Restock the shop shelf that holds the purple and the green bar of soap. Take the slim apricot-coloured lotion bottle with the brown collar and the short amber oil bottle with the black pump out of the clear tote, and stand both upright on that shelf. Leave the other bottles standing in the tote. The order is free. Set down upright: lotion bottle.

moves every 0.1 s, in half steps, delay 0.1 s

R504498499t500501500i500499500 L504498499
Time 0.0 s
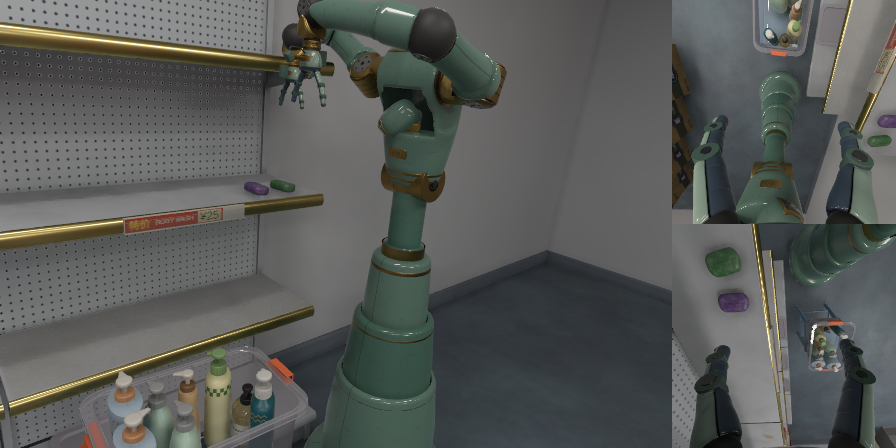C516 R472517581500600500566500425083t500451596i500549597e497463638 L487510502500600500434500575083t500550596i500451597e541476469

R509492491t500509500i500488500
R515482476t500512500
R518476467t500511499i500490499
R516476468t500508499i500492499
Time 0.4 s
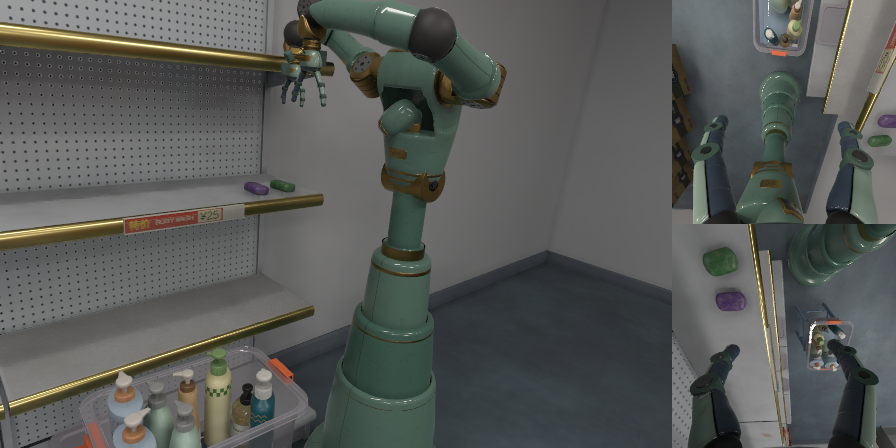C516 R474514577500600500566500425065t500462597i500537597e494464636 L487509502500600500434500575083t500550596i500451597e541476469

R513484478t500507500i500496500
R509492491t500502501
Rt500508501i500480498
Rt500499500i500498500
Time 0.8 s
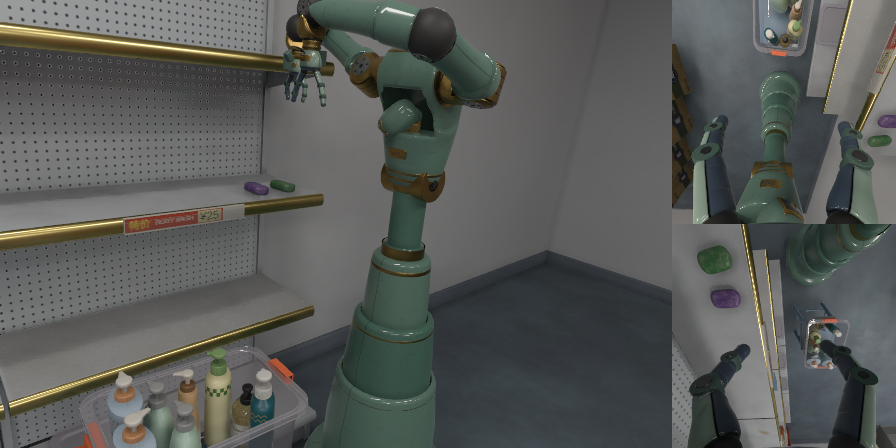C516 R475512574500600500566500425051t500468597i500530597e492463634 L487509502500600500434500575083t500550596i500451597e541476469

Rt500500499
hold
hold
R506498499
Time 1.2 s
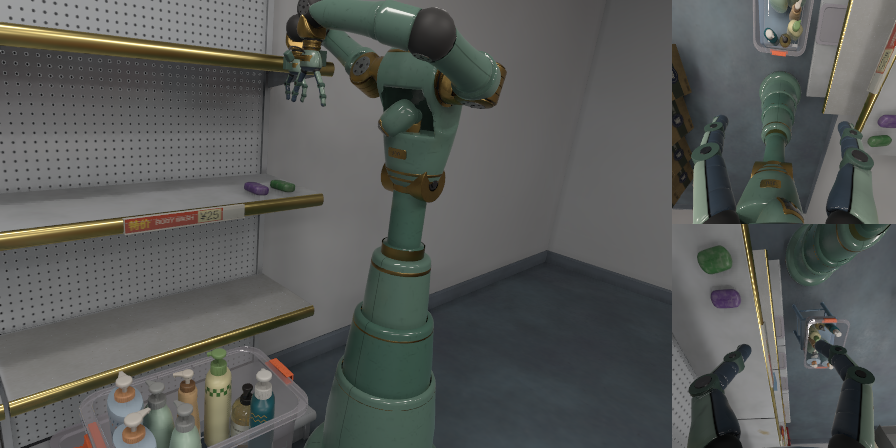C516 R475512574500600500566500425052t500468596i500531597e492464634 L487509502500600500434500575083t500550596i500451597e541476469

hold
hold
R504498501
R504492501 L504494499
R504482501e488502502 L504484501e496492501
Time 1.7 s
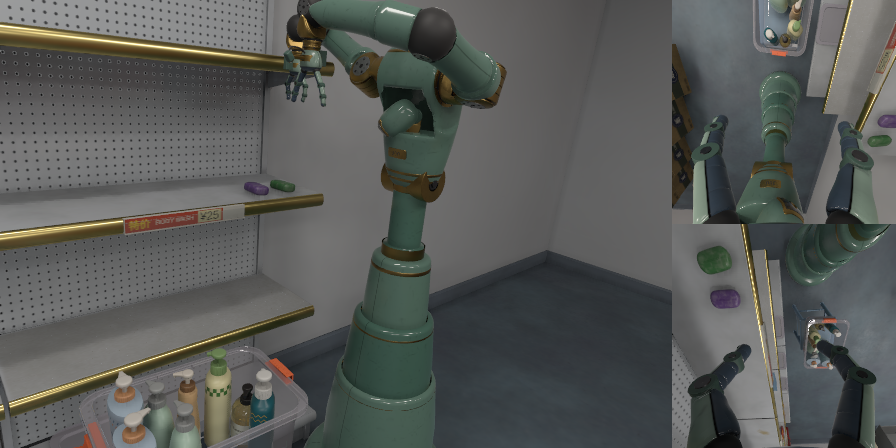C516 R475512574500600500566500425052t500468596i500531597e492463635 L487509502500600500434500575083t500550596i500451597e541476469

R504468501e480496505 L504468501e496482501
R504456499e482484502 L504456499e496468501
R504446499e486478500 L504446499e496462502
R504448499e490474499 L504448499e496462502
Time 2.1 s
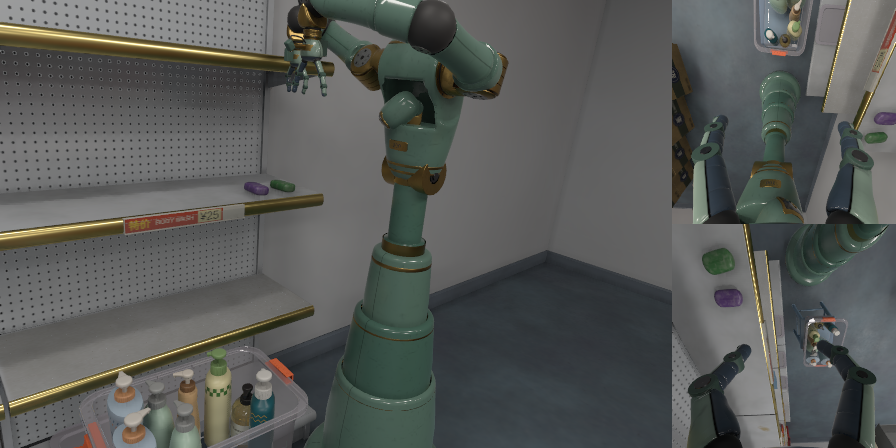C516 R475504574500600500566500425052t500468596i500531597e489461635 L487502502500600500434500575083t500550596i500451597e541469469

R504454501e492472499 L504456499e496466502
R504458501e492472499 L504458499e498466502
R504460499e492472499 L504460499e498466502
R504462499e492472499 L504462499e498468500
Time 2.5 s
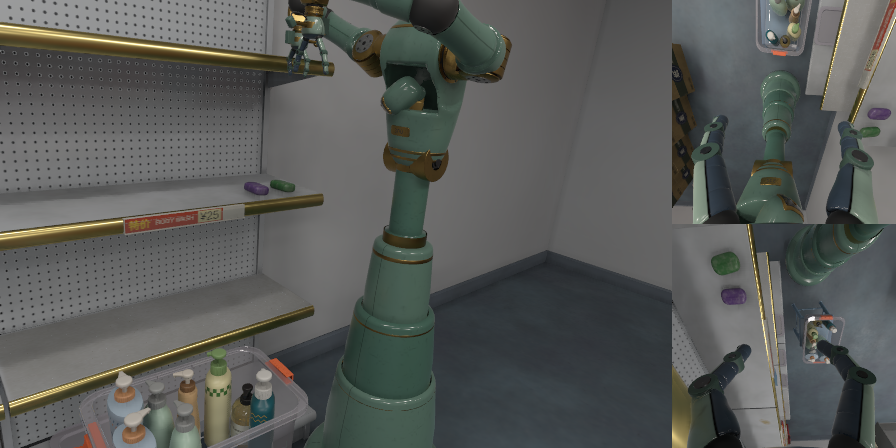C516 R476494574500600500566500425052t500468596i500531597e487454635 L487492502500600500434500575083t500550596i500451597e540461470

R504460501e492472499 L504460499e498466500
R504458501e492470499 L504458499e498466500
R504466499e490472499 L504466499e498470500
R502480500e492484499 L504480501
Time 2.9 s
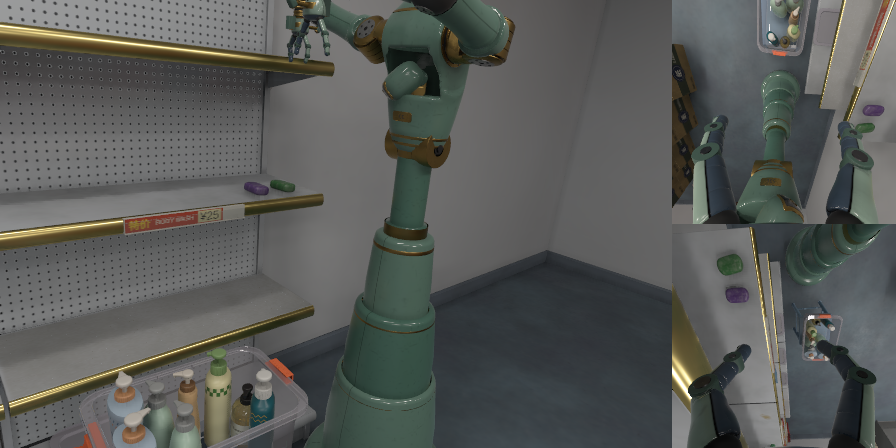C516 R476485574500600500566500425052t500468596i500531597e486448636 L487483502500600500434500575083t500550596i500451597e540454470

Re494498499 L504494499
R504498501
hold
hold
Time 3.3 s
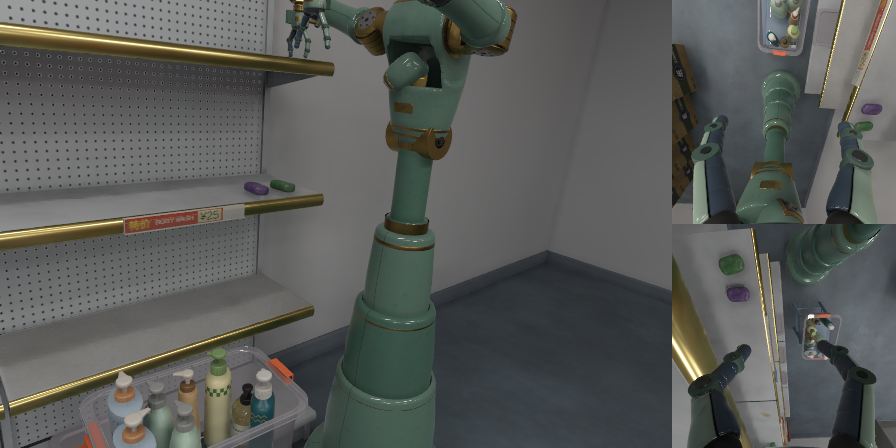C516 R475485574500600500566500425052t500468596i500531597e486447636 L487482502500600500434500575083t500550596i500451597e540453469

hold
Re490518497
Re477546495
Re473558491
Re476550489
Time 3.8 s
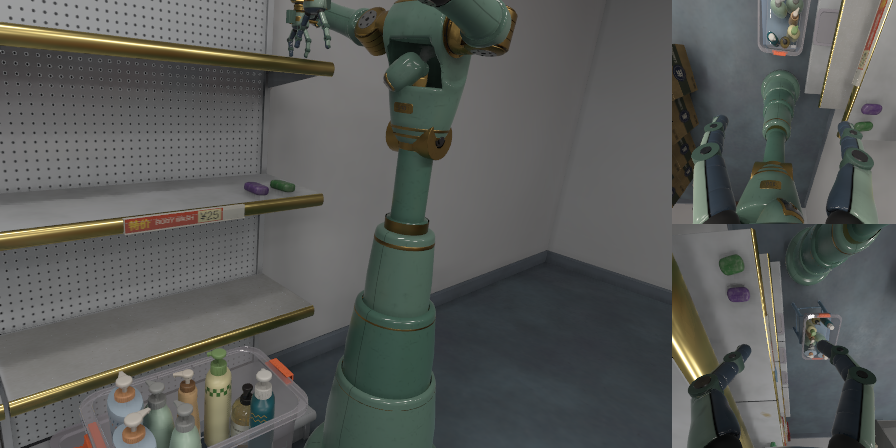C516 R475484574500600500566500425052t500468596i500531597e482455635 L487482502500600500434500575083t500550596i500451597e540453470

Re483534490
Re485526492
hold
hold
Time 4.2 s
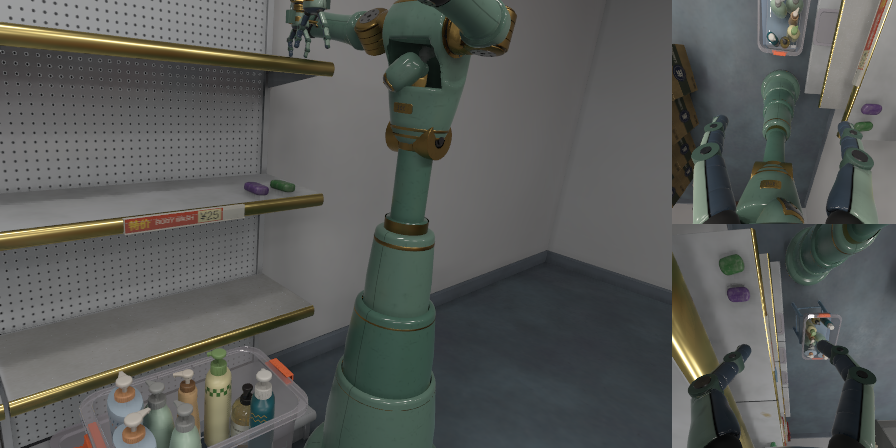C516 R475484574500600500566500425052t500468596i500531597e480460634 L487482502500600500434500575083t500550596i500451597e540453469

Re491510495
hold
hold
hold
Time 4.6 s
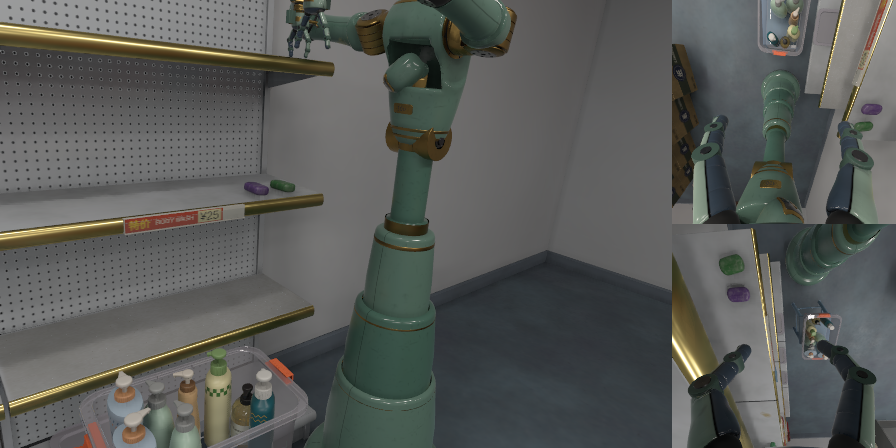C516 R475484574500600500566500425052t500468596i500531597e479461633 L487482502500600500434500575083t500550596i500451597e540453470

R500498484498502502500 L515498492e509490495
R493498465499506504500 L526498481e526484485
R484498436497510506500e435556416 L542498464e545490472
R477496412495514507500e436532397 L554498453
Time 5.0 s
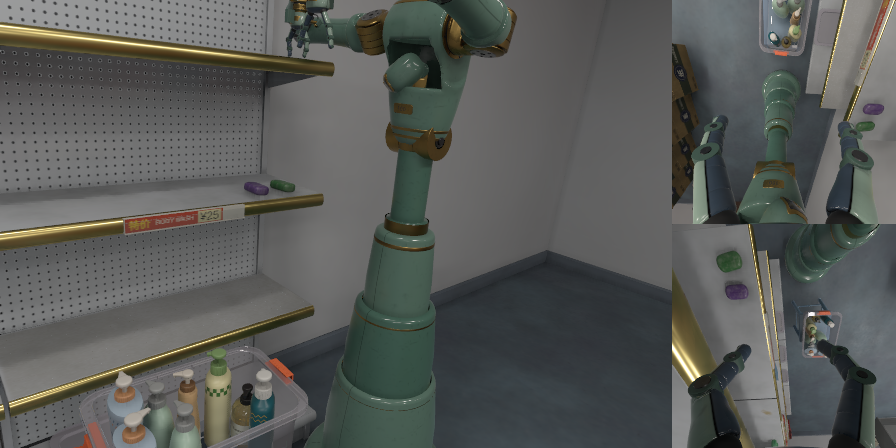C516 R474484569499600499564500423052t500468596i500531597e471469623 L491482499500600500434500575083t500550596i500451597e546451466

R473494399493516509500e447512400 L567498443
R472496395493516509500e459494400 L575498440
R474498394493516509500e468486409 L577498440
R473498397493516511500e477472412 L575498440
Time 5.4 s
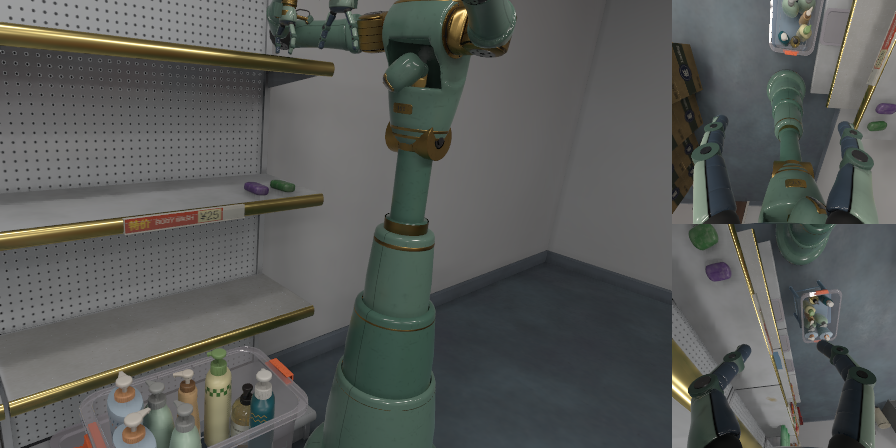C516 R466484543492600495553500415052t500468596i500531597e461469602 L506482484500600500434500575083t500550596i500451597e562453458

R470502395493516511500e485468415 L573498438e545508490
R470506395493518511500e493464416 L574498436e581510486
R468514395495518511500e499470411 L574500436
R471518397495516511500e504486409 L575500440
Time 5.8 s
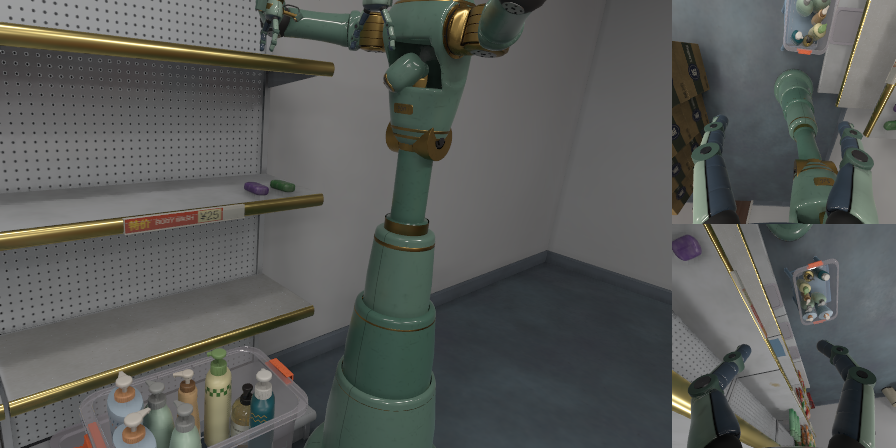C516 R458486520483598493542501409052t500468596i500531597e459461583 L522482470500600500434500575083t500550596i500451597e581456454

R471522397493516511500 L566498445
R471528399493516511500 L555498455
R469534401495516511500 L538500469
R470536405497516510500 L524500483
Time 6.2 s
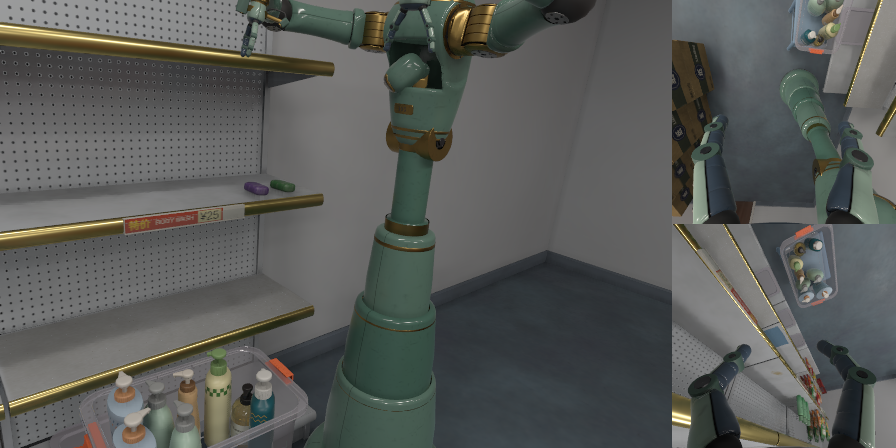C516 R452491500475597492532500405052t500468596i500531597e462462563 L533482460500600500434500575083t500550596i500451597e593458455

R472536411497516510500 L511498495
R476534422495514511500
R483526446497510508500
R490516469499506504500
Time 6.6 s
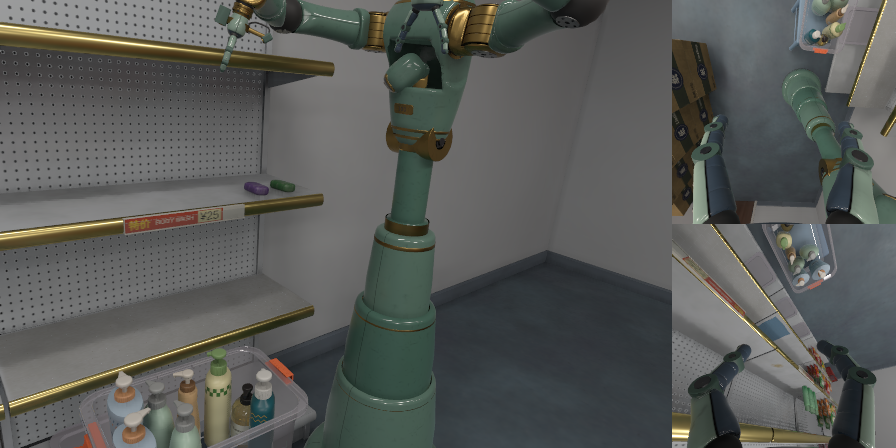C516 R446499481467594493521501402052t500468596i500531597e471464545 L535482458500600500434500575083t500550596i500451597e595458455

R495506489
hold
hold
hold
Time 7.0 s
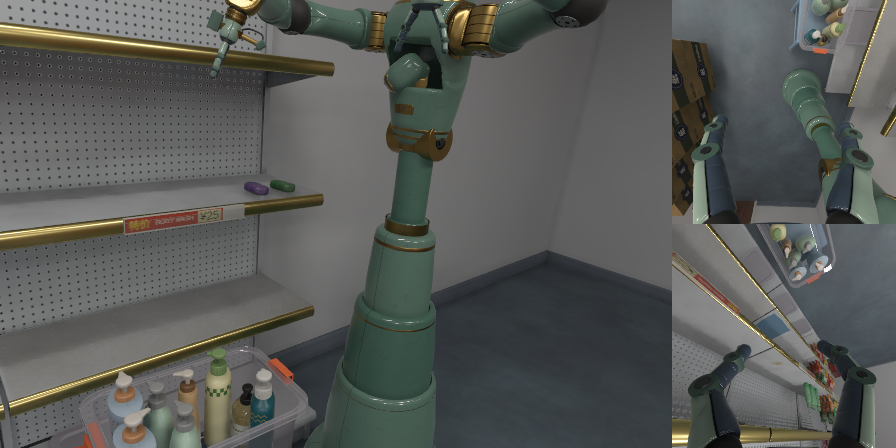C516 R445500478466594494520501402052t500468596i500531597e473465543 L535482459500600500434500575083t500550596i500451597e595458455

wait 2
R501498506
R501498508 L501496506
L501496508
R501500508
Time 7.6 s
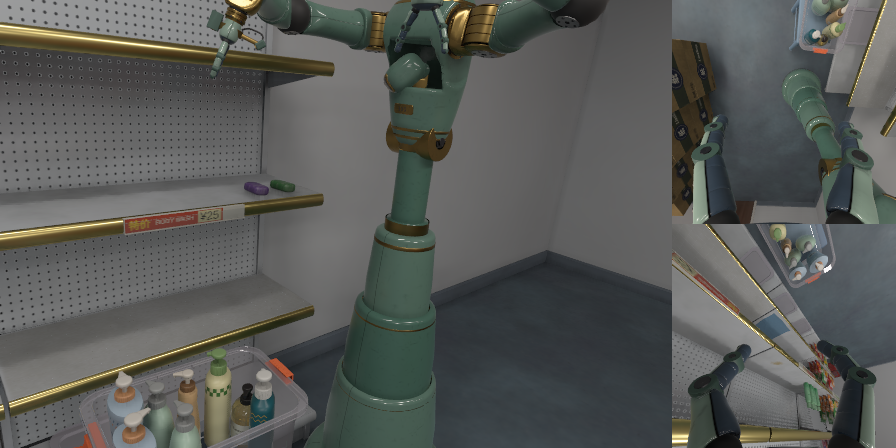C516 R445500478466594494520501402052t500468596i500531597e473465543 L535482459500600500434500575083t500550596i500451597e595458455

hold
hold
L501500504
R501504504 L501504504
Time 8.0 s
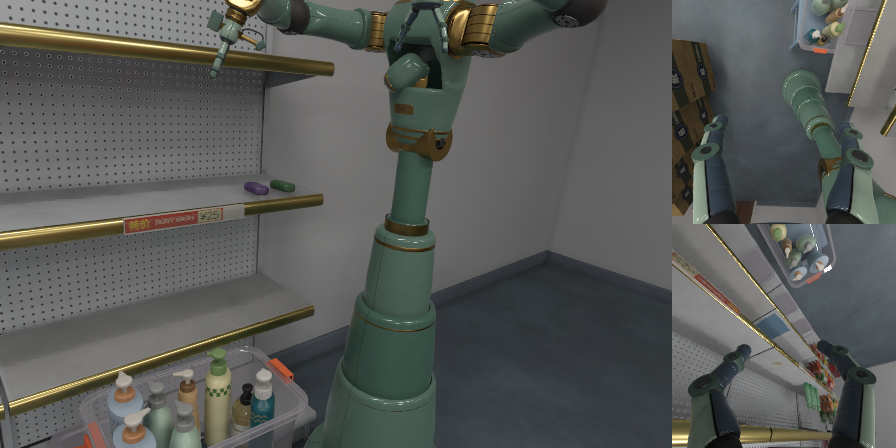C516 R445500478466594494520501402052t500468596i500531597e473465543 L535482459500600500434500575083t500550596i500451597e595458455

R501510504e505522493 L501510504e496516499
R501516506e505534493 L501516504e492530497
R501524506e503536496 L501522504e492538497
R503530506e503536496 L501530504e494538499
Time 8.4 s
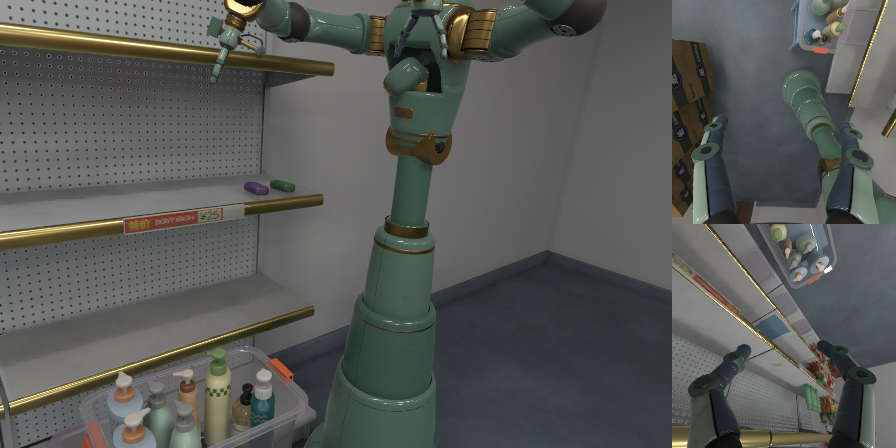C516 R445504478466594494520501402052t500468596i500531597e473471543 L535486459500600500434500575083t500550596i500451597e594464455

R503536506e503546494 L501536504e494546497
R501538504e505548493 L501540504e494546497
R501546504e505550493 L501546504e496548499
R501546506e503550494 L501544504e494550499
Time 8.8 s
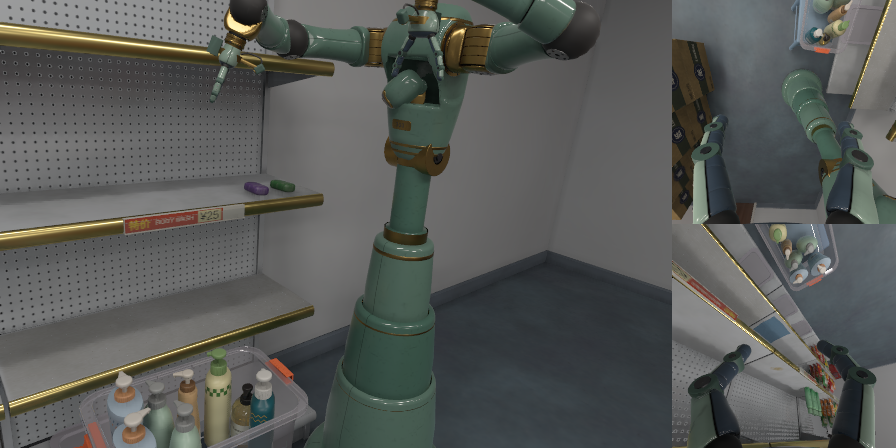C516 R445515478466594494520501402052t500468596i500531597e473481543 L535496459500600500434500575083t500550596i500451597e594474455

R501540506e503546496 L501540504e494546499
R501532506e501534496 L501532504e494538499
R502534504e503538496 L501534504e496540499
R502538504e503544494 L501538504e494544499
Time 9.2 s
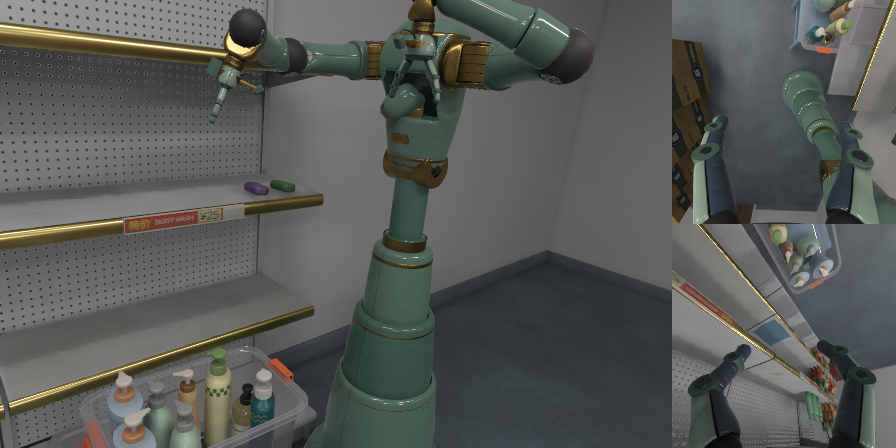C516 R445522478466594494520501402052t500468596i500531597e473490543 L535504459500600500434500575083t500550596i500451597e594483454

R501540504e503546494 L501540504e494548499
R501540506e501546496 L501540504e494548497
R501538506e501542496 L501538504e496542499
R501536506e501540496 L501536504e496540499
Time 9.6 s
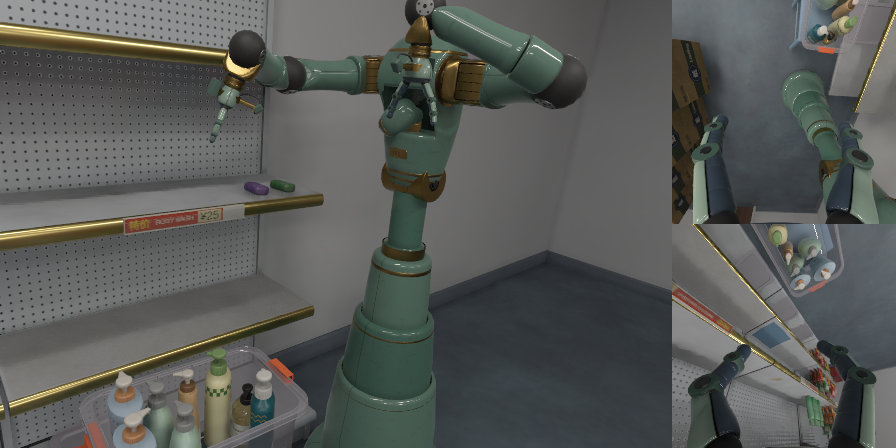C516 R445531478466594494520501402052t500468596i500531597e473500543 L535513459500600500434500575083t500550596i500451597e593492454

R502536504e501540494 L501534504e494542499
R502540504e501544494 L501538504e494546497
R501542504e501548494 L501542504e494548497
R501544504e501550496 L501546504e494550497
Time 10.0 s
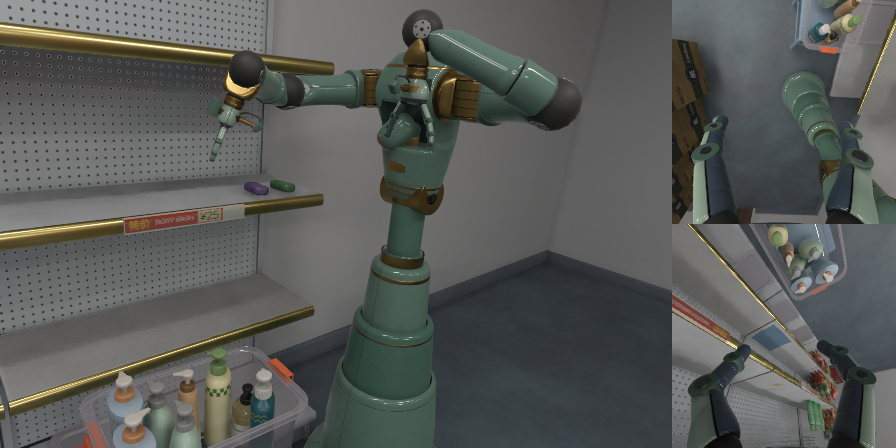C516 R445540478466594494520501402052t500468596i500531597e472510542 L535522459500600500434500575083t500550596i500451597e593502454

R501542504e501548496 L501542504e494550497
R501542506e501548496 L501542504e494548497
R501534506e499538496 L501534504e496538497
R501536504e499540496 L501536504e496540497
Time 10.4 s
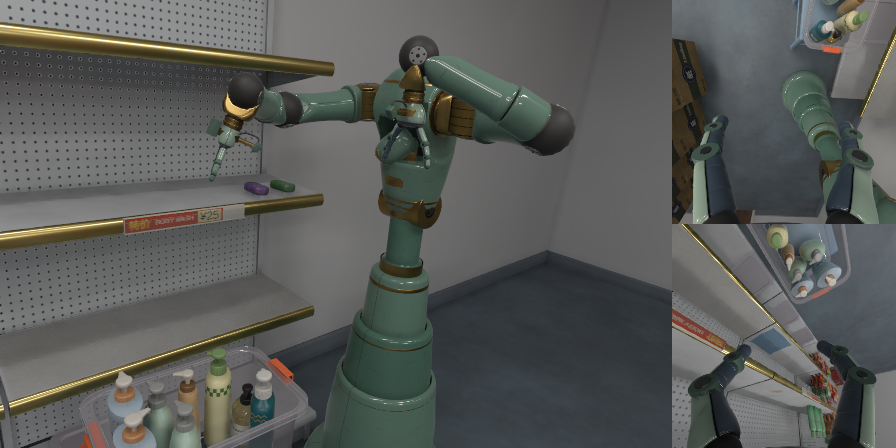C516 R445549478466594494520501402052t500468596i500531597e472520542 L535531459500600500434500575083t500550596i500451597e593512454

R501544504e501548494 L501542504e494548497
R501540504e501544496 L501538504e494546497
R502532504e499536496 L499532504e494538497
R503532506e499538496 L501534504e494538497
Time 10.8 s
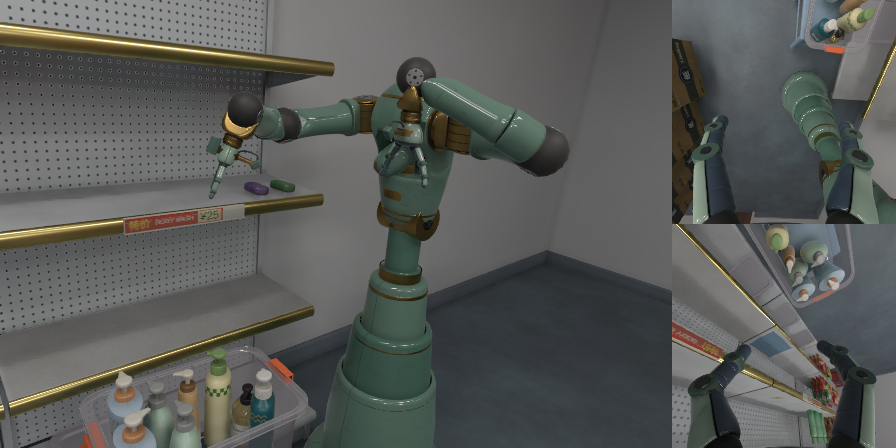C516 R445558478466594494520500402052t500468596i500531597e471529542 L535539459500600500434500575083t500550596i500451597e592521453

R501532504e499538496 L501532504e494538497
R501538504e499542494 L500536502e494542497
R501544504e499546496 L500542502e496548497
R501538504e499542496 L501538504e494544497
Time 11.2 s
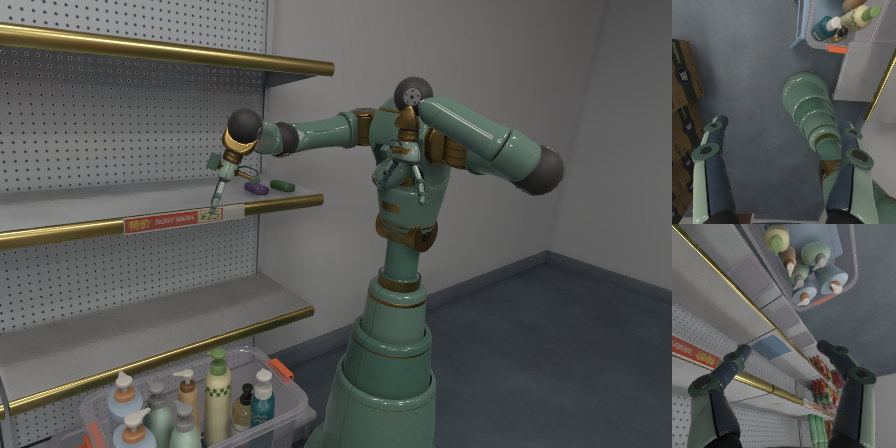C516 R445568478466594494520501402052t500468596i500531597e470539542 L535549459500600500434500575083t500550596i500451597e592530453

R501532504e499540496 L501534504e496540497
R501536504e499542496 L501536504e496540497
R501538504e499542496 L501536504e496540497
R501534504e498540496 L501534504e496538497
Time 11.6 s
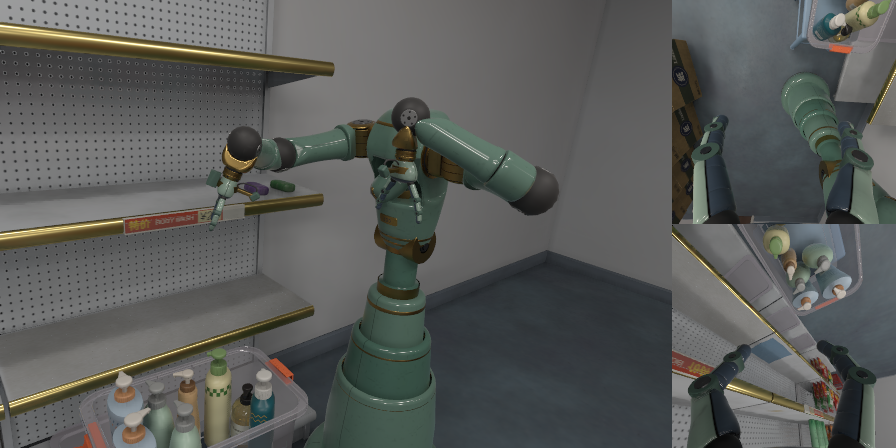C516 R445574478466594494520500402052t500468596i500531597e470548542 L535556459500600500434500575083t500550596i500451597e592539452

R501538506e498544496 L501538504e496542497
R501536504e498542496 L500536502e496540497
R501538504e497544494 L500538502e496540497
R501540504e497546494 L501538504e496544497
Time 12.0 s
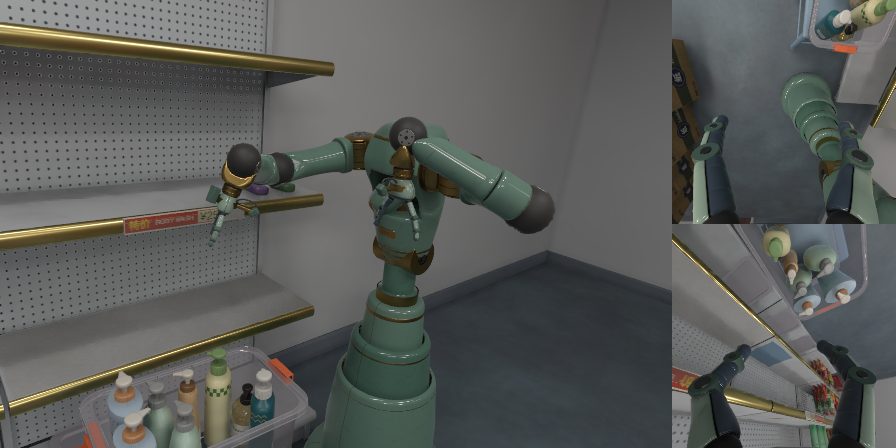C516 R445583478466594494520501402052t500468596i500531597e469558542 L535564459500600500434500575083t500550596i500451597e592547452

R502540504e499546494 L501540504e496544497
R502534504e499542494 L501536504e496538497
R501534504e497540494 L501534504e496536497
R501536504e497542494 L501534504e496538497
